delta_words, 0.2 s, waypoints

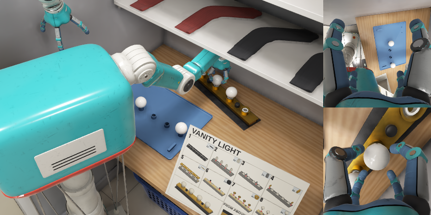R 289 1054 1175, 0 100 0, 89 0 46, 61, tips 0 -37 123, 38 0 124, 0 37 123, -37 0 123. L -312 647 942, 0 93 37, 4 -37 93, 126, tips 0 73 123, 73 0 123, 0 -73 123, -73 0 123. Base. Camera 1157, 1 73 68, 100 -2 0

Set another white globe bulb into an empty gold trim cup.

R left 3 up 9 near 15 tipaway 4 ccw 3 tipright 1 open 1i500500500m500499500r500500500 L right 0 tipaway 0 B500500500
